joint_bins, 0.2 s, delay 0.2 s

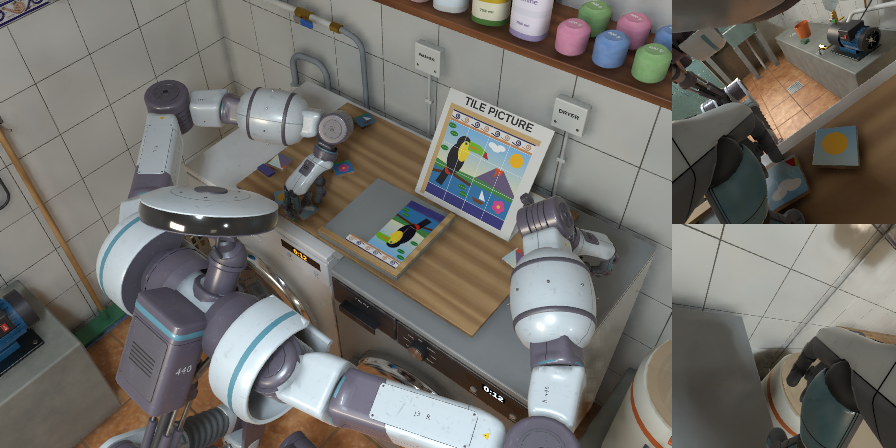R joints 147 77 -98 113 63 -90 73, 704 -503 151, 1 -1 -100, 76 -65 1, 37, tips 23 18 142, 23 97 143, 9 54 93. L joints 134 49 -100 112 125 -105 -120, 559 213 28, 0 1 -100, 100 -8 0, 43, tips 21 -15 148, 21 -101 149, 9 -54 93. Torso joints 288. Base. Camera -248 -791 1314, 46 51 -73, 68 -73 -8

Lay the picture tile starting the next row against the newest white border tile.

128 128 128 128 128 128 128 80 128 128 128 128 128 128 128 128 128 124 128 127 128 124 130 127 73 129 125 122 129 131 124 128 128 128 128 128 128 128
